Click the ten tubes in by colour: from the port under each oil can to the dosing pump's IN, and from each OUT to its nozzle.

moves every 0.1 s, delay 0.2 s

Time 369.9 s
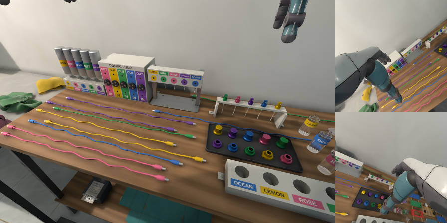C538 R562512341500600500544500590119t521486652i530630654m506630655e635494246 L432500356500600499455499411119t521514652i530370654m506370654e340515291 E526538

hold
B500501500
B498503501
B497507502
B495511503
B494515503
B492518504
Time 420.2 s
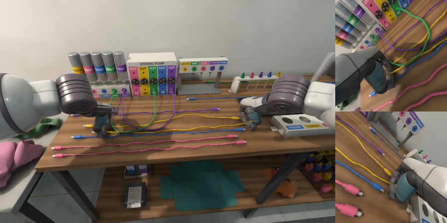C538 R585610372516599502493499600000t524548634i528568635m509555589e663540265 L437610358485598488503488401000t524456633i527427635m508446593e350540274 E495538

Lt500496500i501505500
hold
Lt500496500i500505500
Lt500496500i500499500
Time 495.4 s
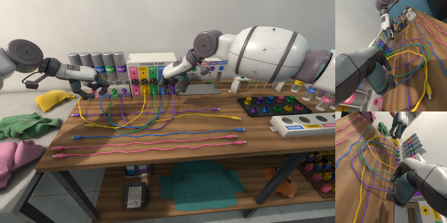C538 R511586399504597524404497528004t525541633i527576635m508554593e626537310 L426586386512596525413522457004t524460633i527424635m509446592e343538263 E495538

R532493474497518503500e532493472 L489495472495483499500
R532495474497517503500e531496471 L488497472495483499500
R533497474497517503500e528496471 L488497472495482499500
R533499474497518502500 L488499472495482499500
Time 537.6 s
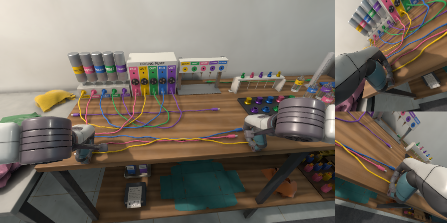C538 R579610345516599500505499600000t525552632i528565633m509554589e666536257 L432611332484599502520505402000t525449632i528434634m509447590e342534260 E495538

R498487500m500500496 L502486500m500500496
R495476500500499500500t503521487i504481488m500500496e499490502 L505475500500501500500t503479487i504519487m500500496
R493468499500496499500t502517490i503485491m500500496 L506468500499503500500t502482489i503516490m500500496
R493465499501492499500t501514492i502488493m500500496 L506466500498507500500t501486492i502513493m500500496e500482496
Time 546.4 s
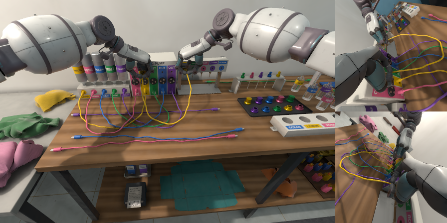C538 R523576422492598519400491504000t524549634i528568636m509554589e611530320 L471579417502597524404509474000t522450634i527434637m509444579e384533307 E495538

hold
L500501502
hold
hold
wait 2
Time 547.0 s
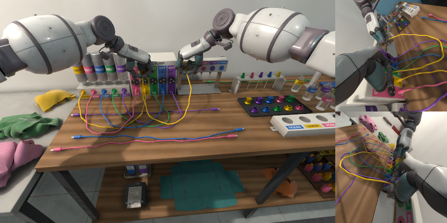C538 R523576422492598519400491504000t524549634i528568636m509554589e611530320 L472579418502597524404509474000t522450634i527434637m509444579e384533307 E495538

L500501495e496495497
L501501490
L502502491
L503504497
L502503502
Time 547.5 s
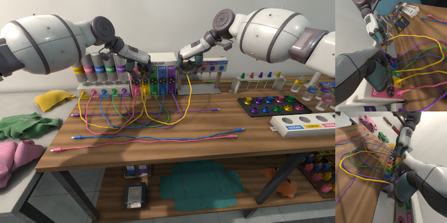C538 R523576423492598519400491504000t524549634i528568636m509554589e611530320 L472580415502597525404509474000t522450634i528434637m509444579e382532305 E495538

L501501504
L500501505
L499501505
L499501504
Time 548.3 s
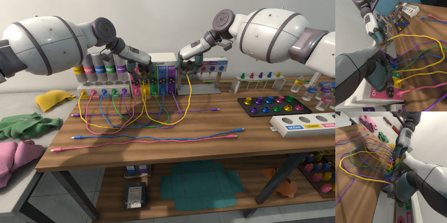C538 R523576423492598519400491504000t524549634i528568636m509554589e611530320 L473580417502597524404509474000t522450634i528434637m509444579e384533307 E495538

L499501502
L499501503
L499501504t504485492i503514491
Lt504487493i503513492
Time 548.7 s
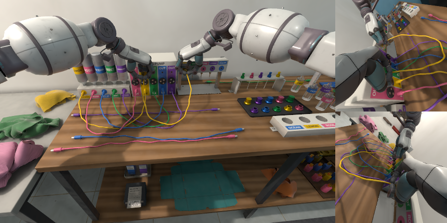C538 R523576423492598519400491504000t524549634i528568636m509554589e611530320 L472580417502597524404509474000t522450634i528434637m509444579e384533307 E495538

L500501502
hold
hold
hold
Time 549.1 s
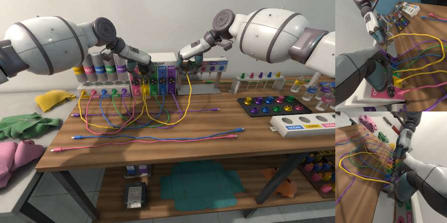C538 R523576423492598519400491504000t524549634i528568636m509554589e611530320 L472581418502597524404509474000t522450634i527434637m509444579e385533307 E495538

L500500498
L500500495
L500497490501502498500
L500493486501503495500
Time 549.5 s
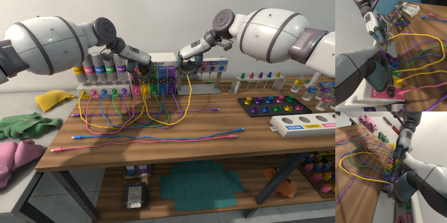C538 R523576423492598519400491504000t524549634i528568636m509554589e611530320 L472580417502597524404509474000t522450634i527434637m509444579e384533307 E495538

L498489483502504493500t504485492i503514491e481505487
L498486483503505492500e480506485
L498488485502504492500
L499492490501503494500t504483490i503517488
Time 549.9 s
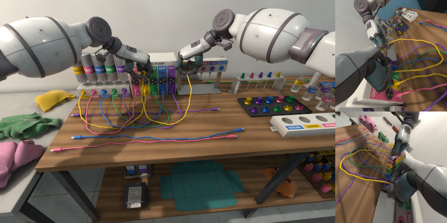C538 R523576422492598519400491504000t524549634i528568636m509554589e611530320 L472576411510596527404516479000t522450634i528434637m509444579e376535301 E495538

L500497495t505481488i504519486
L501499499500501499500i504519487
Lt504485491i503515490m500500498
Lt503487493i502513492m500500499
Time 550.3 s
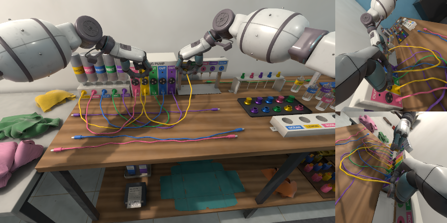C538 R523576423492598519400491504000t524549634i528568636m509554589e611530320 L473573407517594528404523482000t523449633i528434636m509444579e374537299 E495538

hold
hold
Lm500500501
L500502501t501487493
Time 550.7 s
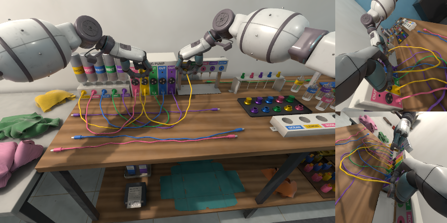C538 R523576423492598519400491504000t524549634i528568636m509554589e611530320 L473573407518594528404523483000t525450634i532434637m509444577e374537299 E495538

L501507504498502502500
L502513507496504505500
L504517509495504507500
L504518509495504507500t501486492i498514491
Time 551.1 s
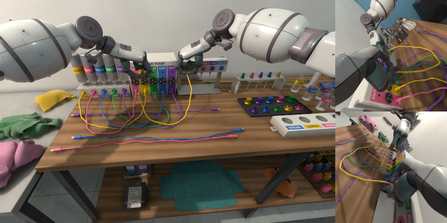C538 R523576423492598519400491504000t524549634i528568636m509554589e611530320 L473575408516595526404521484000t525450634i532434637m509444578e377538302 E495538

L503514510496504506500t502483490i499516489
L500511511496504506500e522495515
L500507510t503487493i501513492e515494509
L500503508
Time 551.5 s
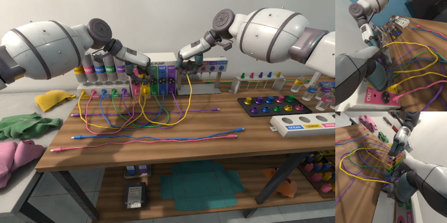C538 R523576423492598519400491504000t524549634i528568636m509554589e611530320 L474582411509598519401511489000t523449633i528434637m509444578e386537308 E495538

L499501507t504487493
L499500506i503513491
L500500505
L500500505
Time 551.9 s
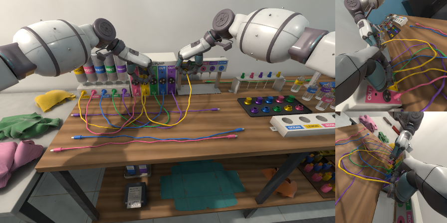C538 R523576423492598519400491504000t524549634i528568636m509554589e611530320 L473583415507598518401509490000t522450634i527434637m509444578e389537310 E495538

L499501504
L499501504
hold
Lt504484491i503516489
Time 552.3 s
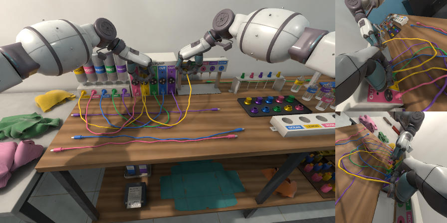C538 R523576423492598519400491504000t524549634i528568636m509554589e611530320 L473583416507598518401509490000t522450634i527434637m509444578e390537310 E495538

Lt505482489i504518487
Lt505479487i504520485
Lt505477485i504522483
Lt506475483i505524481
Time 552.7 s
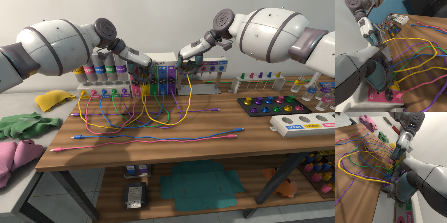C538 R523576423492598519400491504000t524549634i528568636m509554589e611530320 L473583416507598518401509490000t523449633i528434637m509444578e390537310 E495538

L499500503t506474482i505525480
L499500504
L500500505
L500500505i505525481
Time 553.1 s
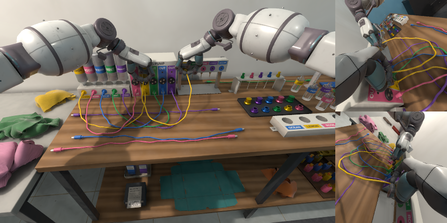C538 R523576423492598519400491504000t524549634i528568636m509554589e611530320 L473583417507598518401509490000t523449633i528434636m509444578e390537311 E495538

L499500504
Lt506474483
Lt506476484i505523483
Lt506475483i505524482
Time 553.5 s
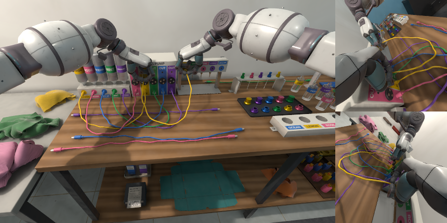C538 R523576423492598519400491504000t524549634i528568636m509554589e611530320 L473583417507598518401509490000t523450634i528434636m509444578e391538311 E495538

L500499502
L500499500
L500498496
L501497491501500498500t506474482i505525481
L502494486503499495500t506474483
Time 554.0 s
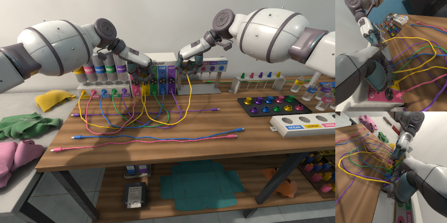C538 R523576423492598519400491504000t524549634i528568636m509554589e611530320 L473583416507598518401509490000t522450634i528434636m509444578e390537310 E495538

L502490482505498493500t506478486i505522485m500500499e473504483
L502488482505499491500t505481489i504518488m500499498e473504482
L502490485504499492500t504483490i503517489m500500498
L502495491503499495500t505480488i504519487m500501500
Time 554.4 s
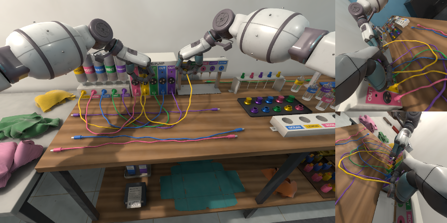C538 R523576423492598519400491504000t524549634i528568636m509554589e611530320 L474580410513596523402516489000t522450634i528434636m509444578e380539304 E495538

L502497497501500497500t505479487m500501501
Lt504483490i503516489m500499500
Lt504486492i502513491m500499500
hold
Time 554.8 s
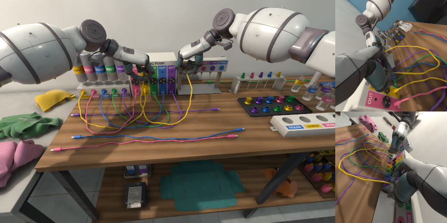C538 R523576422492598519400491504000t524549634i528568636m509554589e611530320 L475577407520594527403523489000t522450634i528434637m509444577e376540301 E495538

Lm500501501
hold
hold
R500500502500500499500
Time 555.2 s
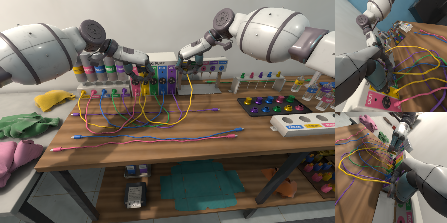C538 R523576422492598519400491504000t524549634i528568636m509554589e611530320 L475577407520594527403523489000t524450635i531434637m509444577e376540301 E495538

R500499504500500497500e494491502
R500499506500499495500
R499499507500498494500 Lm500500501
R499500509500498494500
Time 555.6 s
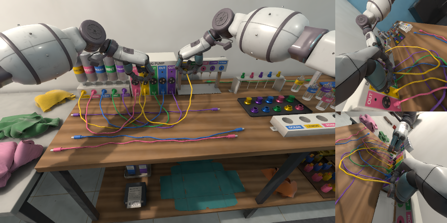C538 R523576423495598519400494504000t525549634i528568636m509554589e609528320 L475577407520594527403523489000t524450635i531434637m509444578e376540301 E495538

R500500511500498496500
R501500513500498498500
R500501512500498499500
R501501511500498499500t498506498i500493497m500500499
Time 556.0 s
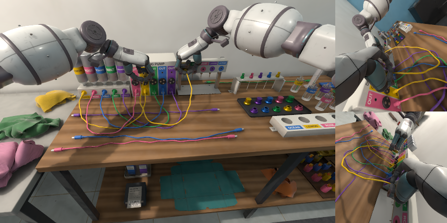C538 R523576424501598519400500501000t526548634i528569636m509554589e606527322 L475577407520594527403523489000t524450635i531434637m509444579e376540302 E495538

Rt498507497
Ri501492496m500500498
Rt499508497
hold
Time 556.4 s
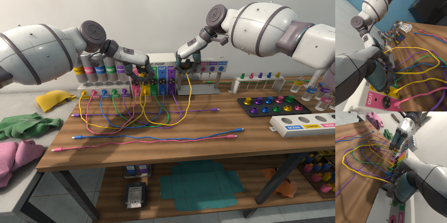C538 R523576426501598518400502497000t526548634i527569636m509554588e602527324 L475577407520594527403523489000t524450635i531434637m509444579e376540302 E495538

Rt499509496i501491495m500500499 L499502502
R502501509i501490495 L495502501500497500500
R503500510t499510495 L490501501499493500500
R502500510i502489494 L482500500498489501500
Rt500511495 L476500500496485502500
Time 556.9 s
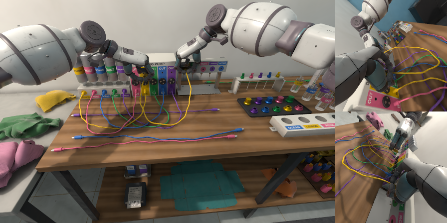C538 R523576426501598518400502497000t526549634i527569636m509554586e602527324 L474577407519594527404523488000t524450635i531434637m509444579e375540301 E495538

Rt500512494i502488493 L472500500496483502500t502485491i499514491
R502502508 L472501500496482501500t503482489i500517489e481481482
R501501505t499507496i501492495m500500501 L472500499497482501500t504480487i501519487
R501501501t498499498i500500498m500500504 L472500499497482502500t506477485i504522484
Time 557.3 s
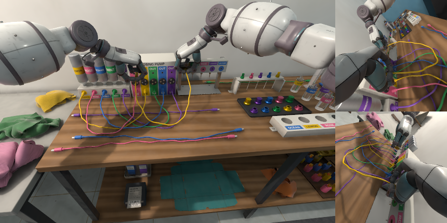C538 R523576426501598518400502497000t527549634i528569636m509554586e602527324 L463576406511596526409520464000t523450634i530434637m509444579e367533294 E495538

R500500500t498494499i499505499m500500506 L472500500496482502500t506475483i505524482
R500500498t498493500i499506499m500500506 L472501499496482502500t507473481i506526480
R501500496t498493501i499505500m500500503 L471506498496482502500e490487487
R501500493e506496497 L471513497497482502500t506476484i505523483m500500499e491489490
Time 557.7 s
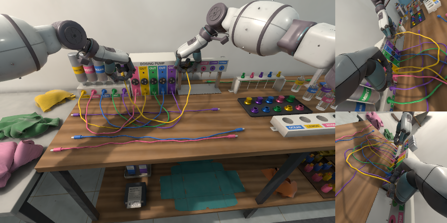C538 R523575425501598519400502498000t525546632i527572635m509554591e603527323 L451576405502597522421515440000t522450634i528434636m509444579e361526286 E495538

R501498491t500499500 L472522497497482502500t505480487i504519487e492496490
R501495489i500499500 L472527497497482502500t505483489i504517489e493501492
R501490488t500501500 L472531498496482502500t505482489e495501494
R501484487t500499500i500501500 L471530498496482502500t505480487i504519487
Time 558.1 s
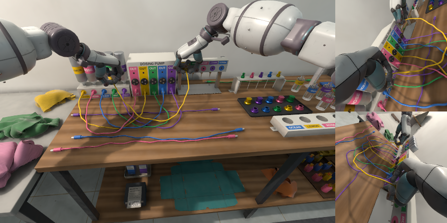C538 R523575422501598519400502498004t524541633i527576635m509554593e607525321 L438583404494598517440510421000t522450634i528434636m509444578e357524282 E495538

R502474485 L471529498497482502500t505482489i504517489
R502473481 L472531497497482502500t505480487i504519487
R505480486500500502500 L473530497497483502500t506477485i505521484
R510493493500500504500 L475527498497485502500t507475483i506524482m500500501e500506501
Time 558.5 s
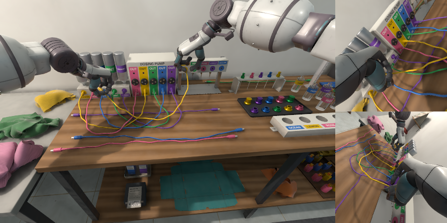C538 R524567416501598519400502498005t524540633i527576635m509554593e612521318 L425596402489599509463504407000t522450634i527434637m509444578e356527280 E495538

R517502495501500508500 L483525499498489502500i505523483e501505502
R523503494502500511500e531515482 L490522500499493502500t506478486i505521485e502505503
R527503493503501513500e534517479 L495517499t506477485
R524502493503501513500 L497513499i505522484
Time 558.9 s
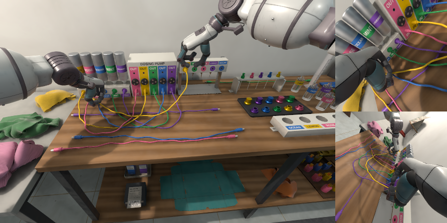C538 R529563412494598521400494498005t524540633i527576635m509554593e622524312 L417607401485599503481501402000t522450634i528434636m509444579e356529280 E495538

R518502495502500510500 Lt505484489i504515489m500501503
R511503498501500506500 L496510500t503498496i501501496m500500507
R504503500 Lt502508499i499491499m500503511
R500502501 L496508501497499500500t503509500i499489500m500501507
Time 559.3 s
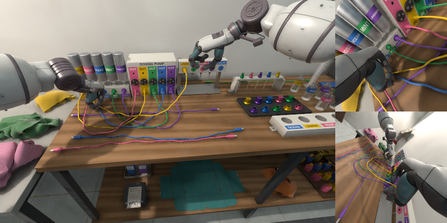C538 R537563410478594525402478498005t524540633i527576635m509554593e632531306 L416609402485599505482502402000t522451634i527434636m509445580e355530281 E495538

L496503502t503509501i498489501m500500507
L495497503t501505500i498489501m500500503
L491488503496499498500t500501500i498490501m500500503
L484480503497499495500i498490502m500499503
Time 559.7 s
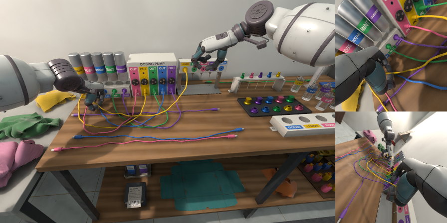C538 R538564410477594525403477498005t524540633i527576635m509554593e632531305 L416609401485599505482502402001t524459633i527428634m509446589e355530280 E495538

L478473503497498492500i498490503m500499502
L475473502497499491500e491492486
L478477501498500491500i500501501
L483483500499500493500i501505500m500500499
